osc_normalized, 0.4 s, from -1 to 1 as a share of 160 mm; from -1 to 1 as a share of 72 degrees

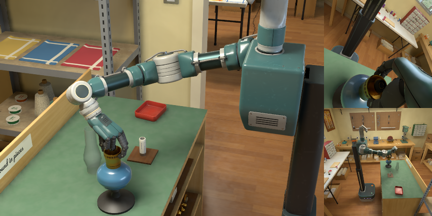R 512 94 215, 0 0 -100, -98 21 0, 51, tips 14 12 124, 24 77 125, 7 79 125, -10 43 56, -22 42 51. Base. Camera -16 1262 1084, 26 -83 -49, -96 -29 -1

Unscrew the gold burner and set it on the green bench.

[0.004, -0.002, 0.002, -0.001, 0.001, 0.134, 0.26, 0.011, -0.001, -0.001, 0.000, 0.000, 0.000, 0.000, 0.000, 0.000, 0.000, 0.000, 0.000, 0.000, 0.000, 0.000, 0.000, 0.000, 0.000]
